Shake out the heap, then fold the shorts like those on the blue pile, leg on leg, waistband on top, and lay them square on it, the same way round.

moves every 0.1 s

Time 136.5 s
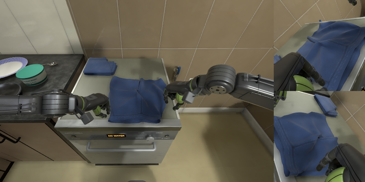C546 R532605328496600498438499578016t515524624i515566626m506543574r490540566l478539560e618562275 L464616324516599505445513417000t515465624i517448625m506456574r490460566l478461559e376546274 E500546

R485509494501488499500t500504500i500495500 L504497502499509503500t500495500i500502500e505496506
R485509494501488499500t500504500i500495500 L505498502499508502500t500495500
R486509494501488499500t499504500i500495500 L505497502500508502500t500495500
R487509494501488499500t499504500i500494500 L505498502500509503500t500496499i501504499e505494507
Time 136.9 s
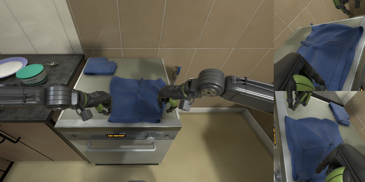C546 R527609326498600499426500567009t515528624i516561626m506543574r490540566l478539560e616564279 L466615325513599503436511424000t515461625i517448626m506456574r490460566l478461559e379543276 E500546

R487508495501489499500t500505500i501494500 L505499502500509503500t501484494i503517494m500500498r500500498l501500499e505496507
R487508495501488499500t500505500i501494500 L505499502500509503500t503471486i505529485m500500497r500500497l501500497e507495508
R488509496501488499500t500505500i501494500 L505499501500509502500t505463479i508537477m500500497r500500497e508495508
R489509496501489500500t500505500i500495499 L505499502500510502500m500500497r500500497l501500497e506498507
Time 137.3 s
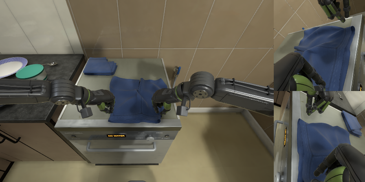C546 R521614324500600500414500551000t515534624i517553626m506543574r490540566l478539560e612566282 L468615326509600501425507435000t512458623i517451625m506456571r490460563l479461557e381541279 E500546

R489508496500490500500t500505500 L506500502500511502500t507468483i507532481m500500497r500500497e506503508
R490508496500491500500t500505500 L506501502500512502500t506481492i503518491m500500497r500500497l500500498e505507508
R490508497500491500500t500505500 L506502501501513502500t507484494i503515493m500500497r500499498l500499498
R490508497501491500500t500505500 L507505501501514502500t507474488i505526486l500499499
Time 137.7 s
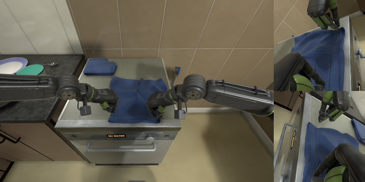C546 R517617323500600500409500541000t515539625i517552625m506543574r490540566l478539560e609568285 L470617327506600500415505447000t512458624i517450625m506456568r490460560l479461554e384543283 E500546

R491508497500491500500t501509497i502491497m500500499r500500499l501500499 L507506501501514502500t508464479i508536476m500500497r500499498l500499499
R491508496500491501500t502522490i504478490m500500497r500500497l501500497 L507507502501513502500i508536477l500499498
R492508497500491501500t505534481i507466480 L507508502500513502500m500499498r499499498
R493507497500492500500t505536479i507464477m500500497r500500497l500500497 L507508501500512502500t510477486i504518486m500499498r499499498
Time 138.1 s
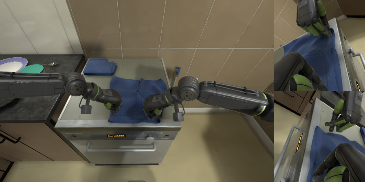C546 R513622322500600500404500526000t513543623i517550625m506543572r490540563l479539557e606571288 L474620328503600499405502467000t509444617i520468617m506454564r490459557l479459552e387546287 E500546

R494506498500493500500m500500497r500500497l500500498 L506507500501511502500t508489496i501506496m500501500l500499500
R495505499500494500500m500500497r500500497l501501498 L505505500501509502500t509489496r500499500
R496503499500495500500m500500497r500500497l501501498 L504504500500507501500t511479488i504516488m500501500r500499500
R498502498500497500500t510521488i504485488m500500497r500500497l500501498 L503503500500505501500m500500499r500499499l500500499
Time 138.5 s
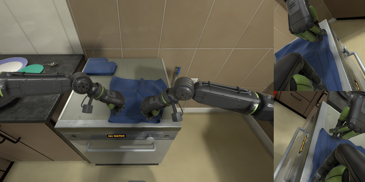C546 R511624322500600500402500519000t509555617i520532617m506545569r490540560l479540554e604572289 L475623328500600500402500478000t509445618i520467618m506455565r490458557l478458552e390549290 E500546

R499501498500498500500t510519489i504486489m500500497l500500498 L502502500501504501500
R499500499m500500497r500501498l500500498 Lt508498500i500498501m500501500r500500501l501500500
Ri503486490m500500497l500501498 Lt508497500m500502501l501501502
Rm500500497r500501499 Lt511479488i504516488m500502502r500501502
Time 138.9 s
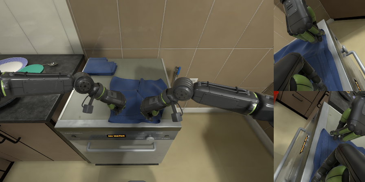C546 R510624322500600500401500517000t509556616i520533617m506546566r490541557l479541551e603573290 L476624329499600500402500482000t509446619i520465618m506455565r490458558l479459553e391550291 E500546

Rr499501499 Li504519486m500501500r500500499l500500501
Rt509517491 Li504517488r500500499l500499499
R499499499t508507497i501495496m500499501r500500501l500500501 L500500499t509490495i501504497m500501501r500500501l500500501
R498500499501499500500t505487505i497516505m500497505r500499504l500499503 Lt507512504i497482507m500501503l501502503
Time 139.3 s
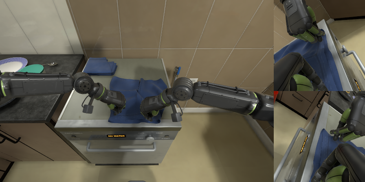C546 R510624322500600500401500517000t509555617i520534618m506546566r490541557l478541552e603573290 L476624329500600500402500482000t508445618i520467618m506454565r490458558l478459553e391550291 E500546

R497500499t504473507i496529507m500499505r500499508l500499505 L500500499500501500500t504527506i495467508m500502508r500502506l501502506
R496500499500498500500t504474507i496526507m500497506l500499504 L501500499t504527506m500501506r500501504
R495500500i496527507m500499505r500500504 L501500499500501500500t505522505i496473506m500500505l500500504
R494500500500498500500t505490502m500500502r500500502l500500502 L501501499500502500500t505510502r500500502l500500502
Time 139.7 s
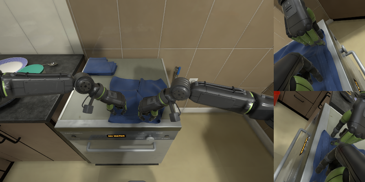C546 R508625322500600500401500515009t513529624i516563625m506543574r490540565l478540556e602573291 L476624329500600500401500483011t513471624i515435625m506456573r490459563l479461559e391550291 E500546

R493500499500498500500m500501501e494497506 L501501498r500500502
R492501499500497500500e493499506 L501501498500502500500m500501501r500500502
R491501499500497500500l501500501e492501506 L501501498r500500502
R491501499500497500500 L501501499500502499500
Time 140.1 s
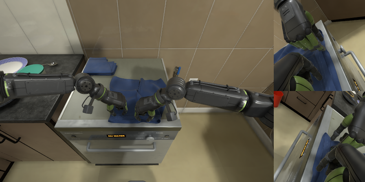C546 R505626322500600500401500510013t515527624i515567625m506544574r490540566l478540558e599573293 L477625328500600500401500486013t515473624i515433625m506456574r490459566l479461560e392551292 E500546

R491501499501497500500 L502502499
R492500500501497500500l500499501 L501502498500502500500
R493500500500498501500 L501501498
R493500500500498501500 L501501499500502500500
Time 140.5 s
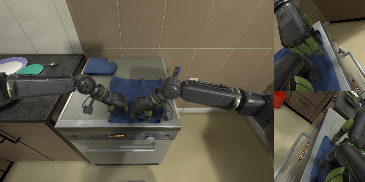C546 R502626322500600501400500507013t515527624i515567625m506544574r490540566l478539559e596573295 L477626328500600500401500488013t515473624i515433625m506457574r490459566l479461560e392552292 E500546

R494501499500498500500
R496500499 L501500499500501500500
R497500499500499500500
L501500498
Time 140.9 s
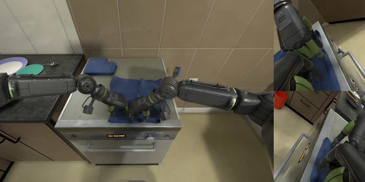C546 R499627322500600500400500505013t515527624i515567625m506544574r490540566l478539559e594574296 L477626328500600500400500490013t515473624i515433625m506457574r490459566l479461560e392553292 E500546

R499499499
hold
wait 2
R500500499
R500501499 L500500499
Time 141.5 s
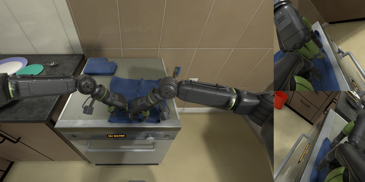C546 R499627322500600500400500505013t515527624i515567625m506544574r490540566l478539559e593574297 L477627328500600500400500490013t515473624i515433625m506457574r490459566l479461560e392553292 E500546

R500503499 L500502499
R501503499 L500503499e501499501
R501503499 L500503499
R500503499 L501502500
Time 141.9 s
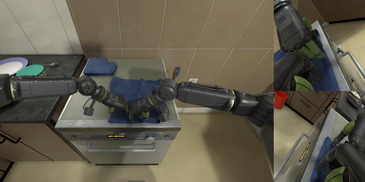C546 R499629322500600500400500505013t515527624i515567625m506544574r490540566l478539559e593575296 L477629328500600500400500490013t515473624i515433625m506457574r490459566l479461560e393554292 E500546

R500504499 L501503499
R500503499 L500502499
R500503499
R500502499 L500501499
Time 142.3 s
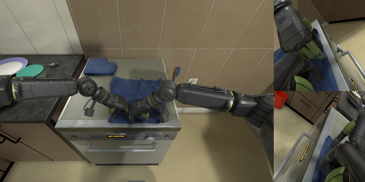C546 R499630322500600500400500505014t515527624i515566625m506544574r490540566l478539559e593576296 L477630328500600500400500490013t515473624i515433625m506457574r490459566l479461560e393554293 E500546

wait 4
L500500499
R501501499
Lt500497500i500502500
R502501499 L499500499t501493499i501507499m500500497r500500497l500500498
L498500499t501492498i501508498l501500497
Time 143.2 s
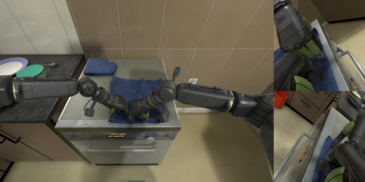C546 R499630323500600501400500505013t515527624i515567625m506544574r490540566l478539559e593576296 L477630328500600500400500490009t515470624i515435625m506457573r490459565l479461559e393555293 E500546

R503501498 L498499499t501495499i501505499m500500497r500500497
R504501498 L498499499t500499500i500501500m500500497r500500497l501500497
R505501499 L497499499t499502501i499498501m500500497r500500497
R506501499 L496499499r500499498l500499499
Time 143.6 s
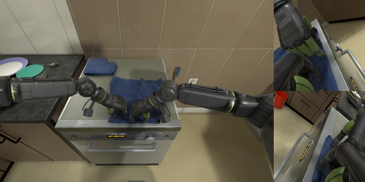C546 R500630322500600501400500505013t515528624i515567626m506544574r490540566l478539559e594576296 L476630328500600500400500490004t516467623i516439624m506456569r490460561l479461555e392555292 E500546

R506501499 L496499499m500499500r500499500
R506501499t500499500 L496500499m500500501r500500501l500500501
R507501499 L495500499m500500502r500500502l500500502
R508501499t500498500i500498499 L494499499m500500502
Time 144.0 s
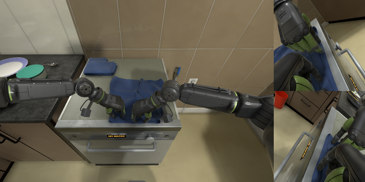C546 R502630323500600501400500505014t515528624i515569626m506544574r490540566l478539559e596576295 L474630328500600500400500490005t515467623i515438625m506456569r490459561l479460556e391555291 E500546

R508501499 L494499499t500502501m500500502r500500502
R508501498i500497499 L494499499m500500502l500501501
R509500498i500498500 L493499499
R509500499t500505499i501494499m500500499r500500499 L493500499r500500501
